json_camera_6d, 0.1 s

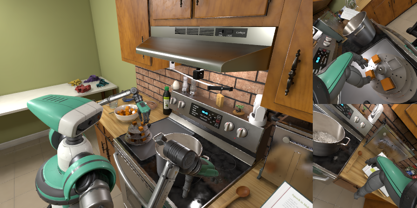R 139 269 598, 3 91 42, 82 -26 51, 96, tips 15 -12 123, 21 106 124, 4 106 125, -13 107 122, -28 104 102. L -92 121 1275, 3 91 42, -64 -31 71, 31, tips 15 -24 124, 24 -69 126, 6 -69 125, -10 -42 57, -22 -41 51. Base. Camera 784, -3 -91 -42
{"right": {"position": [0.139, 0.269, 0.598], "rotation": [-0.573, -0.329, 0.751, 0.819, -0.263, 0.510], "gripper": 0.096, "thumb": [0.015, -0.012, 0.123], "index": [0.021, 0.106, 0.124], "middle": [0.004, 0.106, 0.125], "ring": [-0.013, 0.107, 0.122], "little": [-0.028, 0.104, 0.102]}, "left": {"position": [-0.092, 0.121, 1.275], "rotation": [-0.772, 0.289, -0.566, -0.635, -0.308, 0.708], "gripper": 0.031, "thumb": [0.015, -0.024, 0.124], "index": [0.024, -0.069, 0.126], "middle": [0.006, -0.069, 0.125], "ring": [-0.010, -0.042, 0.057], "little": [-0.022, -0.041, 0.051]}, "base": [0.000, 0.000, 0.000]}

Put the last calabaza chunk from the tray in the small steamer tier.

{"right": {"position": [0.139, 0.269, 0.597], "rotation": [-0.573, -0.329, 0.751, 0.819, -0.263, 0.510], "gripper": 0.096, "thumb": [0.015, -0.012, 0.123], "index": [0.021, 0.106, 0.124], "middle": [0.004, 0.106, 0.125], "ring": [-0.013, 0.107, 0.122], "little": [-0.028, 0.104, 0.102]}, "left": {"position": [-0.062, 0.123, 1.253], "rotation": [-0.595, 0.355, -0.721, -0.803, -0.229, 0.550], "gripper": 0.036, "thumb": [0.015, -0.021, 0.124], "index": [0.024, -0.072, 0.126], "middle": [0.006, -0.072, 0.125], "ring": [-0.010, -0.040, 0.063], "little": [-0.022, -0.039, 0.057]}, "base": [0.000, 0.000, 0.000]}
